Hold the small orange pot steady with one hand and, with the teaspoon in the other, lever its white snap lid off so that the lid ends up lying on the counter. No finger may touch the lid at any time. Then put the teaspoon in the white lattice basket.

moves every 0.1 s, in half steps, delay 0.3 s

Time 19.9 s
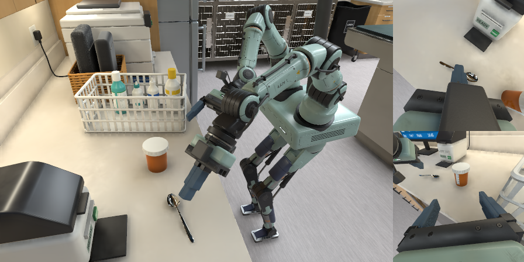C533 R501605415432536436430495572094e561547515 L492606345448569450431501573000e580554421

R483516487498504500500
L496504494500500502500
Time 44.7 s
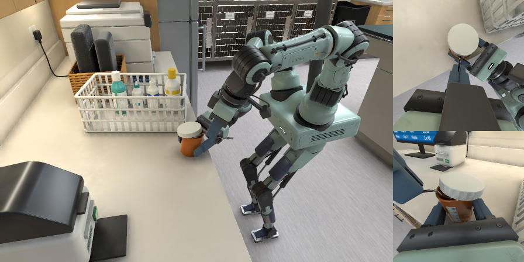C533 R494611404426526437433479571060e561562502 L511598400463590524542494590006e599540422

L498508500516498535500
L498506500514498533500
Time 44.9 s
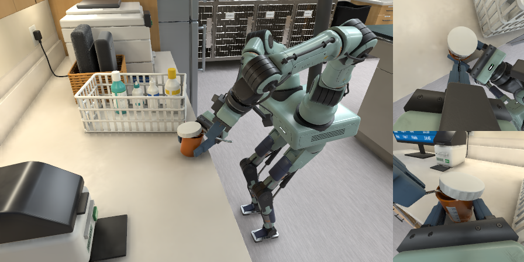C533 R494611404426526437433479571060e561562502 L511599400453584528543494590006e603540420

L500504500513500527500
L502500498511500523500
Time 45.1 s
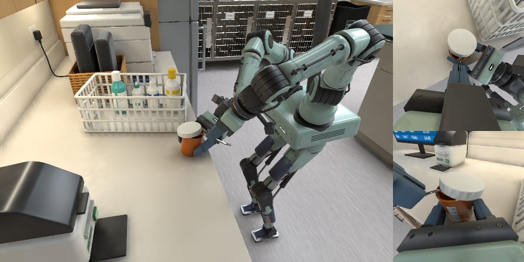C533 R494611404426526437433479571060e561562502 L511600400445577532544494590006e606540419

L502496498507500516500
hold
